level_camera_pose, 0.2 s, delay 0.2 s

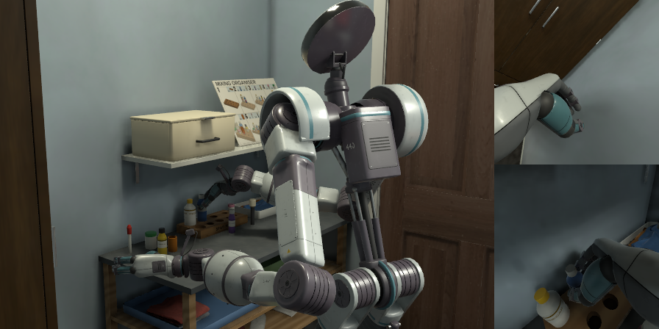R -187 611 2303, -71 70 2, 2 -1 100, 34, tips 21 29 153, 30 83 154, 6 83 155. L -380 620 1647, -77 18 62, 64 9 77, 22, tips 21 -37 154, 30 -80 155, 6 -79 155. Base. Camera 718, 0 19 98, 100 0 0
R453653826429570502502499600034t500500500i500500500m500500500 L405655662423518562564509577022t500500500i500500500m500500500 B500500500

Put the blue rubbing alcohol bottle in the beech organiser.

R453655826429570502502499600019t501514498i500491498m500496498 Lm500501500
